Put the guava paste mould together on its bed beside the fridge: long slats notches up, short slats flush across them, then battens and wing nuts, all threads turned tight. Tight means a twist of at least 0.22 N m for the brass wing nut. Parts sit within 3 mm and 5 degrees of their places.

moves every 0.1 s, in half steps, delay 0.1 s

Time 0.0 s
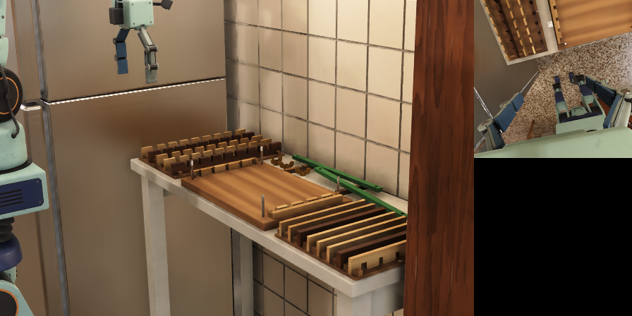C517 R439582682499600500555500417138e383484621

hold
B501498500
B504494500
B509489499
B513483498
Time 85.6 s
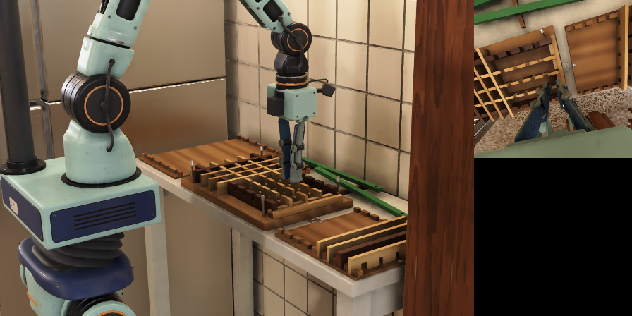C517 R529623621499600501554501416016e469492604

R555500412e528510486
R554502414e532512487
R554506416e535516479
R554514416
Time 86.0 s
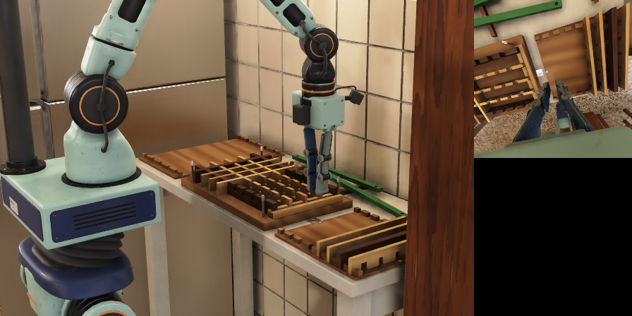C517 R541624602499600501554501416016e476495600

R551526419
R545534430
R535536444498500498500
R523526464
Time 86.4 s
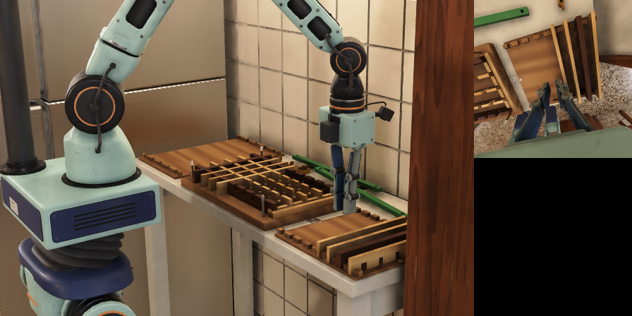C517 R550630588499600501554501416016e486501594

R509510486
hold
hold
hold
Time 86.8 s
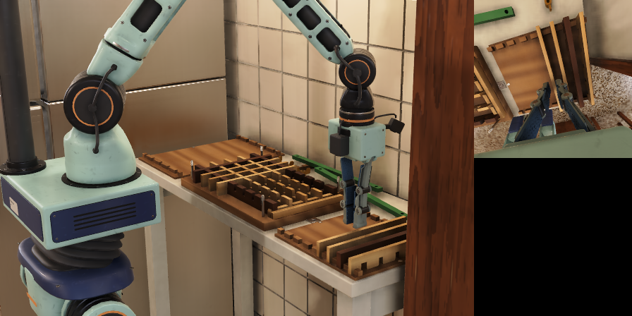C517 R552632585500600500554500416016e488502594

R500508500
R500518500
R500524500
R500526498
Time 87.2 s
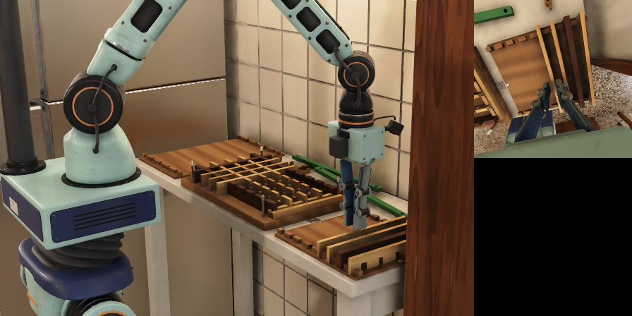C517 R552635585500600500554500416016e489503594

R502522498498500500500
R502518500
hold
hold
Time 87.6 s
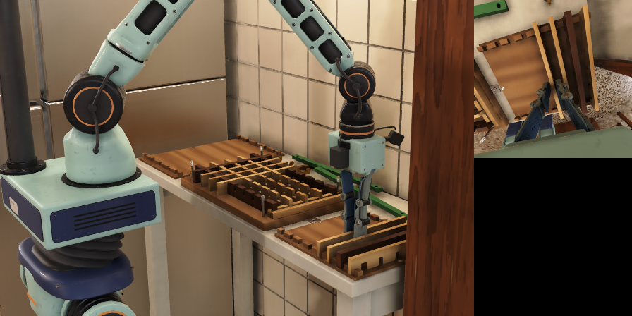C517 R552639585500600499554499416016e492505594

hold
R500500500500500500484
hold
hold
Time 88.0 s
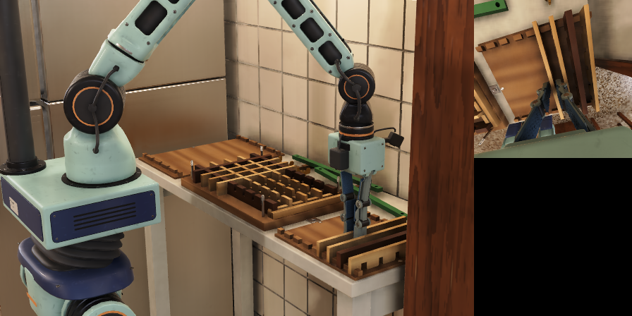C517 R552639585500600499554499416010e492505594

hold
hold
hold
R500490500
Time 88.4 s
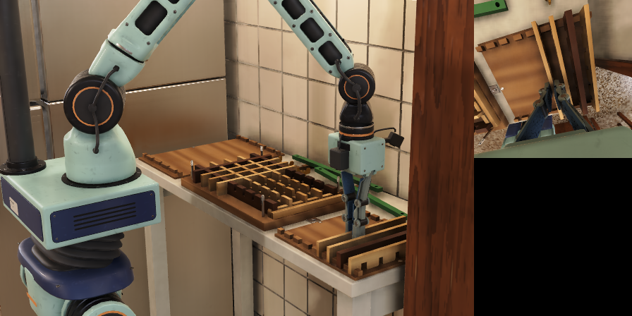C517 R552639585500600499554499416007e492505594

R498470500
R494448507
R485432521
R475432539
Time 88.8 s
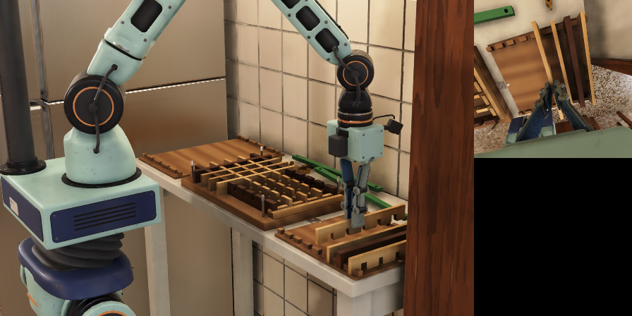C517 R550627588501600499554499416007e485500595

R462442561
R452460577
R448480585
R445494588
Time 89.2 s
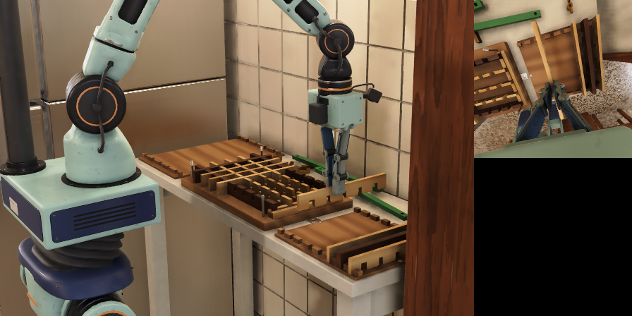C517 R540620604501600499554499416007e473493600

R445500590502500502500
R445500588
R445500590
R443500590
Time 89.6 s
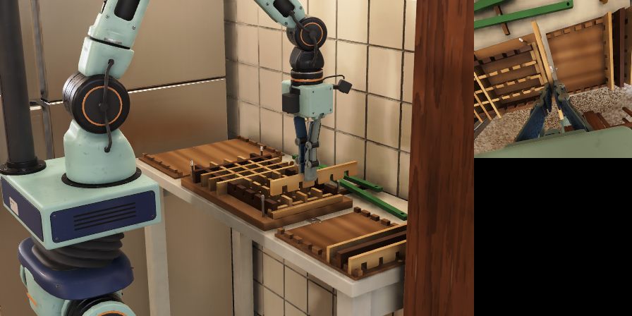C517 R528620624500600499553499415007e466491604

R443500590
R445500588
R445500588
R445502588
